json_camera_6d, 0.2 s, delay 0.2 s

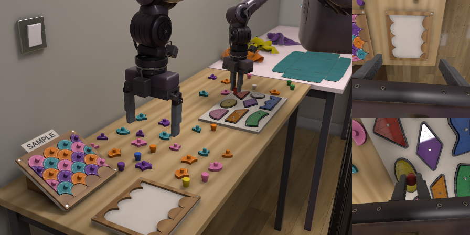R 234 -115 1595, -2 92 40, 74 28 -62, 18. L -53 13 896, -1 91 40, 84 23 -49, 110. Base. Camera 609, 1 -92 -40
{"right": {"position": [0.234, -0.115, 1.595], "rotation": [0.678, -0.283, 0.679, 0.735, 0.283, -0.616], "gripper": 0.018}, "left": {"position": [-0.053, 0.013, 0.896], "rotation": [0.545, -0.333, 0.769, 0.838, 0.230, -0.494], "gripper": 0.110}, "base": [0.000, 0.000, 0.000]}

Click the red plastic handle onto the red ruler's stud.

{"right": {"position": [0.266, -0.143, 1.667], "rotation": [0.677, -0.285, 0.678, 0.735, 0.284, -0.615], "gripper": 0.000}, "left": {"position": [-0.052, 0.013, 0.896], "rotation": [0.545, -0.333, 0.769, 0.838, 0.231, -0.494], "gripper": 0.110}, "base": [0.000, 0.000, 0.000]}
